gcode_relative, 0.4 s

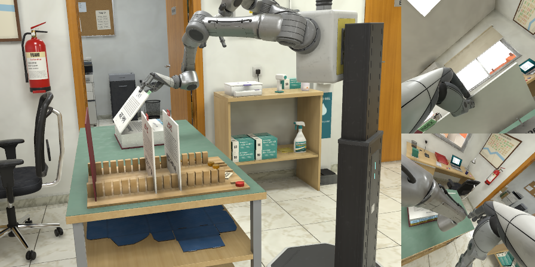R 558 76 1283, 0 0 -100, 100 0 0, 104, tips 9 -10 133, 25 112 135, 7 113 135, -11 113 131. L 808 299 1081, 49 63 -60, -37 -47 -80, 0, tips 17 -44 134, 18 -58 136, 7 -49 68, -11 -46 60. Base. Camera -584 1764 1333, 57 -79 -23, -81 -58 -3

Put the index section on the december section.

T1 G91 G1 X-0.2 Y-0.6 Z0.1
T2 G91 G1 X-24.4 Y-36.3 Z-40.6 A4.8 B-3.6 C-0.2 S0.0
